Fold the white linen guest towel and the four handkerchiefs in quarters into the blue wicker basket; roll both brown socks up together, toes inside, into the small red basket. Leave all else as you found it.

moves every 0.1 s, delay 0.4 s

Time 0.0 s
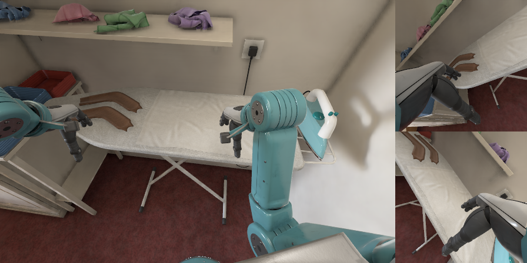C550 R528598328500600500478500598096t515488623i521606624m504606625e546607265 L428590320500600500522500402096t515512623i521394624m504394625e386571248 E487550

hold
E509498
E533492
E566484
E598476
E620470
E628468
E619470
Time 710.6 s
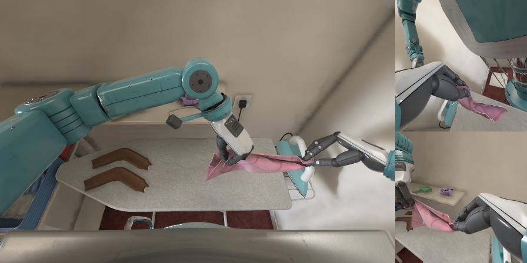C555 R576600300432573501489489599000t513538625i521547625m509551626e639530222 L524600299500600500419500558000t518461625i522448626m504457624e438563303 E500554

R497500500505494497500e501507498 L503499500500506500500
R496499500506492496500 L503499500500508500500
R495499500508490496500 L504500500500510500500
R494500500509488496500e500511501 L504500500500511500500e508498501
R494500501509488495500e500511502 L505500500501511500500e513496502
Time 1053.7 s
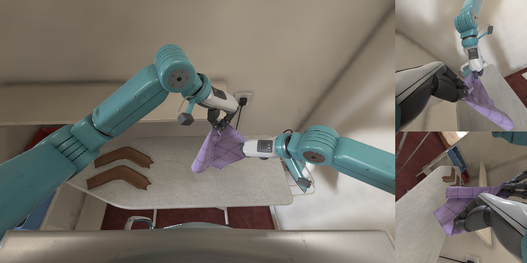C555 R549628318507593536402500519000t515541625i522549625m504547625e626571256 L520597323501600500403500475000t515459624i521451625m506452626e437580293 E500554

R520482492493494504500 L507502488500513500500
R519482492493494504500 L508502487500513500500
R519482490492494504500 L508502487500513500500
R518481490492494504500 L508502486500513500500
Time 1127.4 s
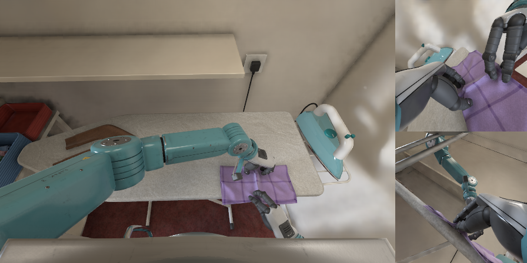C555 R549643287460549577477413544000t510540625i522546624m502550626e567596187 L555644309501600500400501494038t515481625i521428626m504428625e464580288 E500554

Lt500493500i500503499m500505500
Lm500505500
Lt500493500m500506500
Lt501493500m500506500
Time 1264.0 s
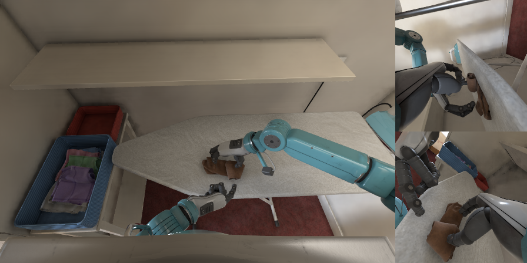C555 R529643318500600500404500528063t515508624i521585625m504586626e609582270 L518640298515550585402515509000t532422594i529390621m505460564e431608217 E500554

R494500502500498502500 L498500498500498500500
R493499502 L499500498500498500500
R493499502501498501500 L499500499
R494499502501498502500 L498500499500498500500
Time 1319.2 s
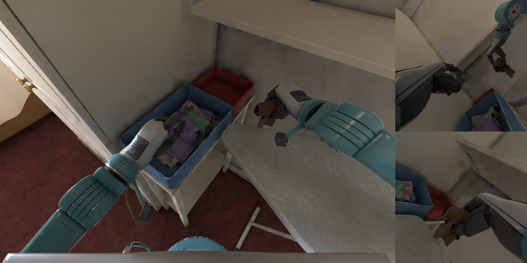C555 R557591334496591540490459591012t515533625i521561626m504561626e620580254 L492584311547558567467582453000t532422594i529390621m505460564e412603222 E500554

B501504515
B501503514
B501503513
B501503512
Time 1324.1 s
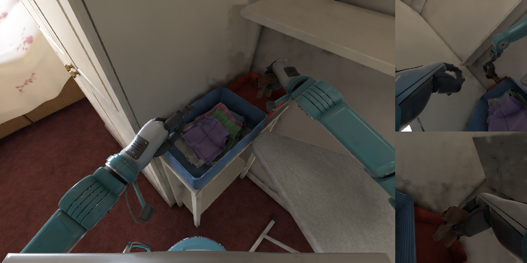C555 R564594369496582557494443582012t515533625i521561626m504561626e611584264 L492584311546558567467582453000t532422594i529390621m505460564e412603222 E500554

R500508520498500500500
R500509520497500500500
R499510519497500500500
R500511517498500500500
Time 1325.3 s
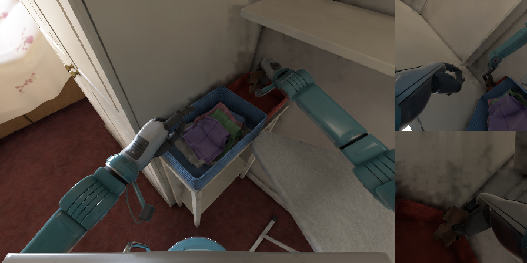C555 R564607390496587549494451587012t515533625i521561626m504561626e598581279 L492585311546558567467582453000t532422594i529390621m505460564e412603222 E500554

R500504500
hold
hold
hold
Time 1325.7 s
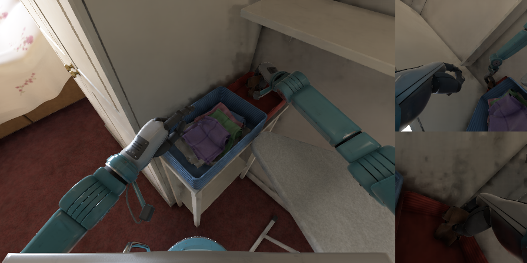C555 R564614390497590544494456590012t515533625i521561626m504561626e596581281 L492585311546558567467582453000t532422594i529390621m505460564e412603222 E500554

hold
hold
hold
R501500500
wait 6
R500501500
R500502499
R499503499
R499504499
R500506499499500500500
R500506498
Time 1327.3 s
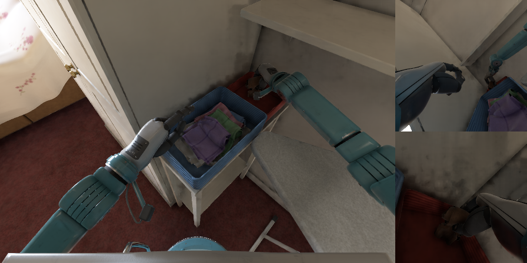C555 R564614391497590544494456590012t515533625i521561626m504561626e596581281 L492585311546558567467582453000t532422594i529390621m505460564e412603222 E500554

R500505497499500500500
R500504496498500500500
R500503496498500500500
R500503496498500500500
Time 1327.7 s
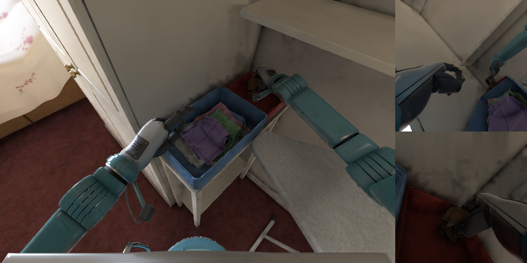C555 R564616390497590543494457590012t515533625i521561626m504561626e596581280 L492585311547558567467582453000t532422594i529390621m505460564e412603222 E500554

R500503495498500500500
R500502495498500500500
R501502496498500500500
R501503496498500500500
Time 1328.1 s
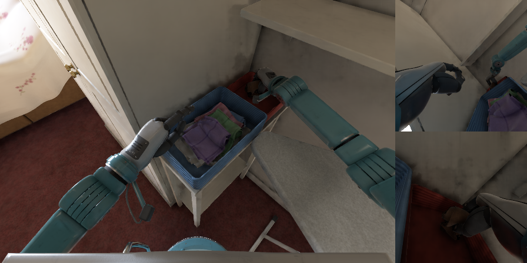C555 R564618389497591541494459591012t515533625i521561626m504561626e596582280 L492585311547558567467582453000t532422594i529390621m505460564e412603222 E500554

R501503495498500500500
R501503495498500500500
R500503496497500500500
R500504496497500499500
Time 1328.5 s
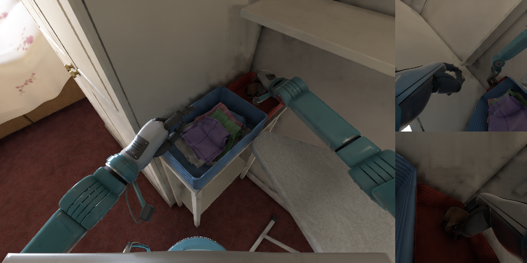C555 R564619386497592538494462592012t515533625i521561626m504561626e597582279 L492585311547558567467582453000t532422594i529390621m505460564e412603222 E500554

R500504497497500499500
R500504496497500500500
R500503496497500500500
R501504496497500500500
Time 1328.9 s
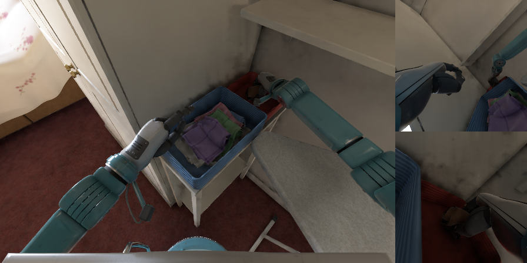C555 R564621384497594535494465593012t515533625i521561626m504560626e598582278 L492585311547558567467582453000t532422594i529390621m505460564e412603222 E500554

R500504497496500500500
R500505497496500500500
R500505497497500500500
R501504497497500499500
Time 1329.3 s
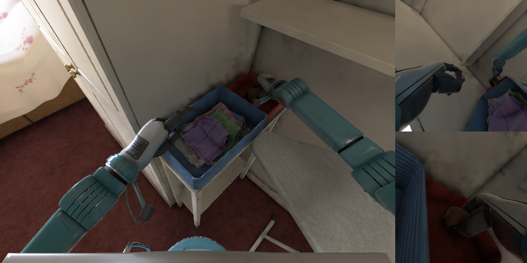C555 R564622382498595531494469595012t515533625i521561626m504561626e598582278 L492585311547558567467582453000t532422594i529390621m505460564e412603222 E500554

R501504497
R500504498498500500500
R500500501500500500500
hold
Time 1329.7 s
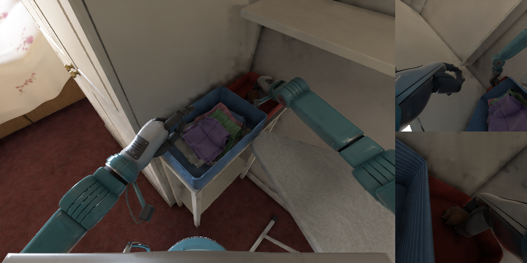C555 R564624381498596527494473596013t515533625i521561626m504561626e598581279 L492585311547558567467582453000t532422594i529390621m505460564e412603222 E500554

hold
hold
hold
hold
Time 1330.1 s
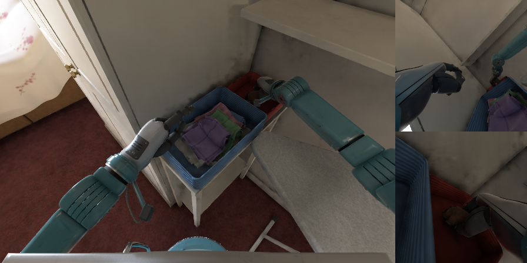C555 R565624381498597525493475597013t515533625i521561626m504561626e598581279 L492585311547558567467582453000t532422594i529390621m505460564e412603222 E500554

R500501502496500500500
R500500503492500500500
R500500503490500500500
R500500503489500499500
R500500504489500499500
R500500504490500499500
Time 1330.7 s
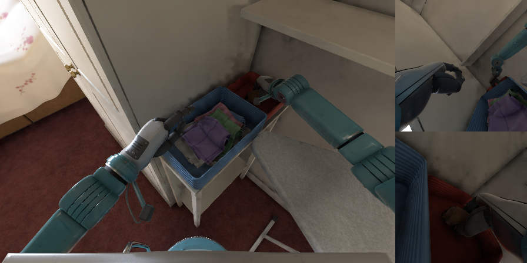C555 R564624381499598522493478597013t515533625i521561626m504561626e598580280 L492585311546558567467582453000t532422594i529390621m505460564e412603222 E500554

R500500504490500500500
R501500504490500500500
R500500504490500499500
R500500503491500499500
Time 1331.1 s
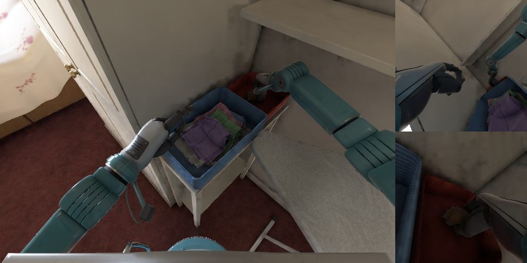C555 R565624382499600506493494600012t515533625i521560626m504560626e594575286 L492585311546558567467582453000t532422594i529390621m505460564e412603222 E500554

R500500502494500499500
hold
hold
hold
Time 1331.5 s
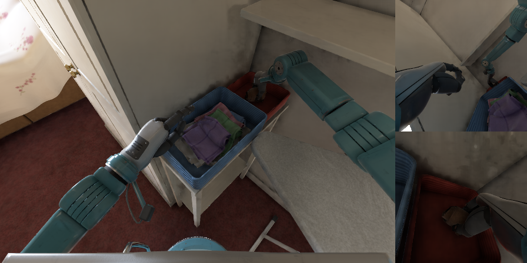C555 R565623383500600491493509599012t515533625i521560626m504560626e587570293 L492585311546558567467582453000t532422594i529390621m505460564e412603222 E500554

R500501501501500500500
R500501502502500500500t500496500i500505500m500506500
R500500503502500500500t500483501i500518501m500518501
R500500503502500500500t500476499i500522500m500523500
R500500504502500500500t500477499i500521499m500518500
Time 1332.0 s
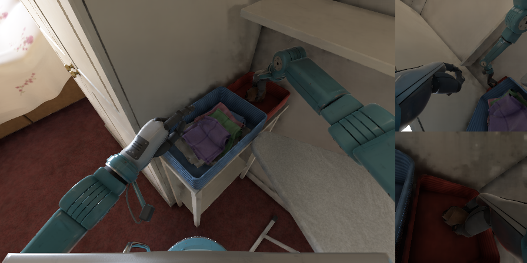C555 R564623383501599488493512599012t515533625i521560626m504560626e584567295 L492585311547558567467582453000t532422594i529390621m505460564e412603222 E500554

R500499503502500500500t500486499m500513499
R499498504502500501500t500494499m500506499
R500499504502500501500t500499500
R499499504502500500500m500501500
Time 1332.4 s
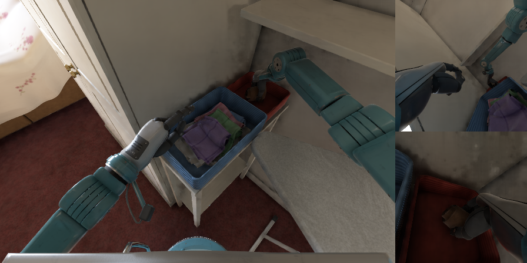C555 R564623384501600491493509599040t515520626i521575627m504575626e584567295 L492585311546558567467582453000t532422594i529390621m505460564e412603222 E500554

R499499504502500500500
R500499504502500500500
R500499504502500500500
R500499503
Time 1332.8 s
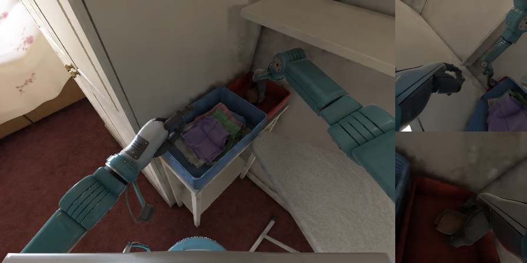C555 R564623386500600493493507600065t515506624i521586625m504587625e583567295 L492585311546558567467582453000t532422594i529390621m505460564e412603222 E500554

R500499503501500500500
R499499503502500500500
R499499503
R500499503501500500500
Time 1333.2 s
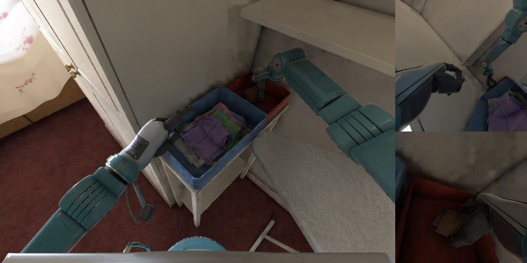C555 R564623388500600496493504600066t515506624i521587625m504587625e583567295 L492585311546558567467582453000t532422594i529390621m505460564e412603222 E500554

R500499503502500500500
R500500502
R500500502501500500500
hold
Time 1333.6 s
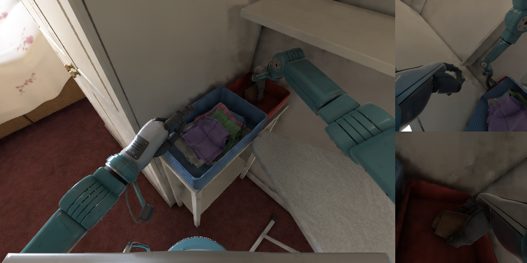C555 R564622389500600498493502600066t515506624i521587625m504587625e582567296 L492585311546558567467582453000t532422594i529390621m505460564e412603222 E500554

hold
hold
hold
hold
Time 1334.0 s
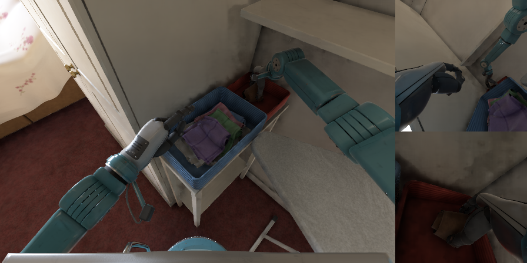C555 R564622390500600500493500600066t515506624i521587625m504587625e582567296 L492585311546558567467582453000t532422594i529390621m505460564e412603222 E500554

R501499500501500500500t500496500i500504500m500504500
Rt500491500i500509500m500509500
R500498499502500500500t500492500m500508500
R499497499
R500497498501500501500
R501496498502501501500
R501494498505501500500
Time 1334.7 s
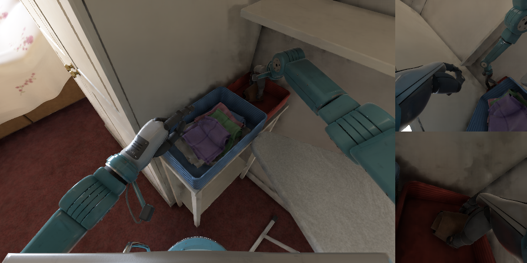C555 R564621390500600501493499600073t515503625i521591625m504591625e582567296 L492585311547558567467582453000t532422594i529390621m505460564e412603222 E500554

R500492498508500500500
R500490497509500501500
R500487496509500501500
R500486495509499501500
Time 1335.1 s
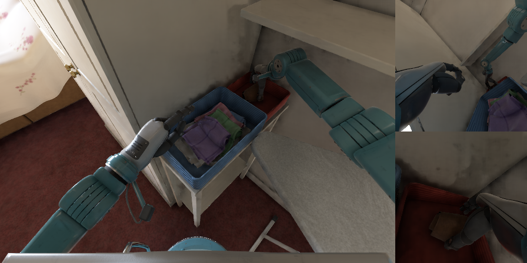C555 R564620390499600504494496600083t515498624i521595625m504596625e585569294 L492585311547558567467582453000t532422594i529390621m505460564e412603222 E500554

R500487495509499501500
R501487496510500501500
R501488495511500501500e514507487
R500488494512500501500e513507486
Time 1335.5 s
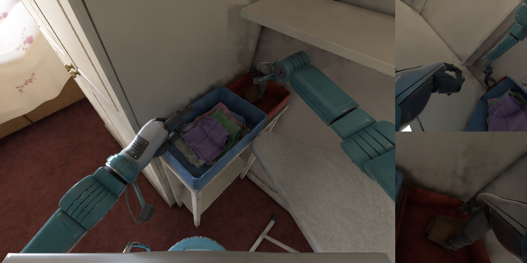C555 R564616389499599515494485599083t515498624i521595625m504596625e592573289 L492585311547558567467582453000t532422594i529390621m505460564e412603222 E500554

R500488494512500501500
R500488493512500501500
R500488493511500501500
R501493496507500500500
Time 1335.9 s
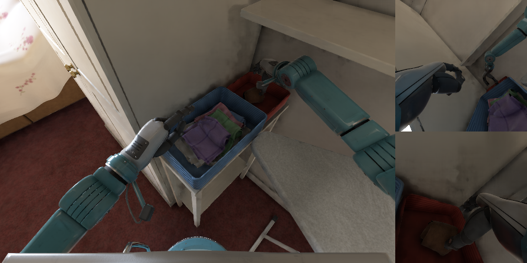C555 R564609388497595532494468595083t515498624i521595625m504596625e598576283 L492585311547558567467582453000t532422594i529390621m505460564e412603222 E500554

R501498499
R500500501500500500500
hold
R499500499t500497500i500503500m500503500
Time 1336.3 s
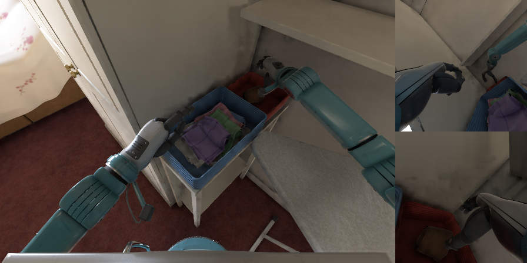C555 R564604385496588548494452587083t515498624i521596625m504596625e602580277 L492585311547558567467582453000t532422594i529390621m505460564e412603222 E500554

R500498497t500492499i500508500m500508500
R501495494501500500500t500491499i500509499m500510500
R500492489502500500500i500506499
R500489485503500500500
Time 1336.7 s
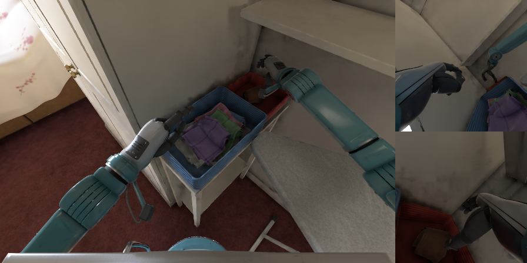C555 R565603385496587550494450586083t515498624i521596625m504596625e602581276 L492585311547558567467582453000t532422594i529390621m505460564e412603222 E500554

R501487481504500500500
R501487479504500501500
R501488478504500501500
R500489477503500500500
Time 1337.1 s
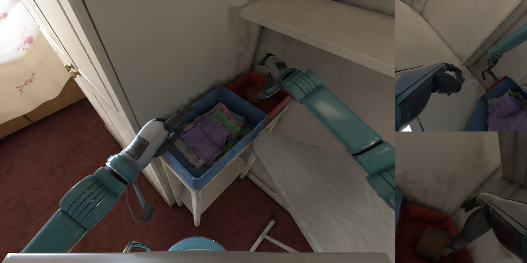C555 R564601382496586551494449586096t515489623i521603625m504605625e604581274 L492585311547558567467582453000t532422594i529390621m505460564e412603222 E500554

R500490477
R501490477501500500500e514497487
R500491476e514495487
R500493475
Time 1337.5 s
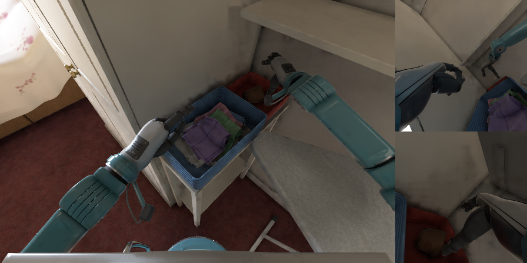C555 R565595374496582556495443582096t515488623i521604625m504606625e609583267 L492585311547558567467582453000t532422594i529390621m505460564e412603222 E500554

R500492475
R501494475
R501495475
R501495475
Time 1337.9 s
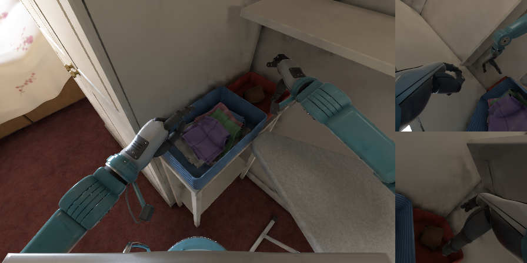C555 R565591365496581558495442581096t515488623i521604625m504606625e614582261 L492585311547558567467582453000t532422594i529390621m505460564e412603222 E500554

R501496475499500500500
R502497475
R502498475499500500500
R503498475
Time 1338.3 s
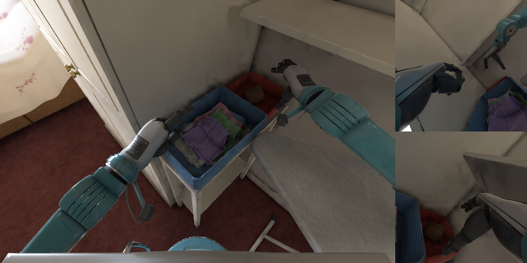C555 R565588352496581558495442581096t515488623i521604625m504606625e619581254 L492585311547558567467582453000t532422594i529390621m505460564e412603222 E500554

R502499477499500500500
R502499481e511488489
R502500486499500500500e509489492
R501500490
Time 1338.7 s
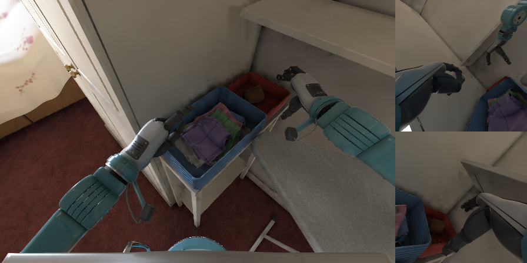C555 R566586341496582557495442582096t515488623i521604625m504606625e624578247 L492585311547558567467582453000t532422594i529390621m505460564e412603222 E500554

R501500495
R500500498
hold
hold
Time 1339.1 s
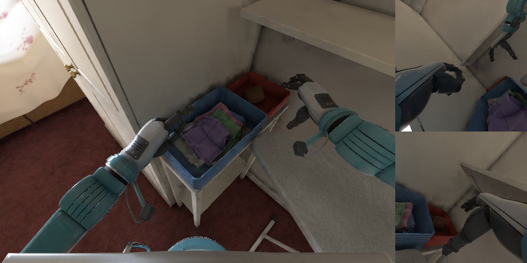C555 R567586333496582557495443582096t515488623i521604625m504606625e628574241 L492585311547558567467582453000t532422594i529390621m505460564e412603222 E500554

hold
hold
hold
hold
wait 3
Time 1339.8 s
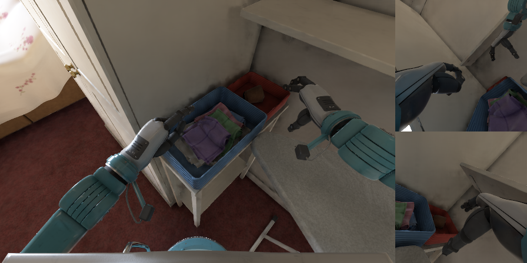C555 R567586331496583556495444582096t515488623i521604625m504606625e629573240 L492585311547558567467582453000t532422594i529390621m505460564e412603222 E500554

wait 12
B498500500
B495500500
B494500500
B493500500
B491500500
B490500500
B489500500
B488500500
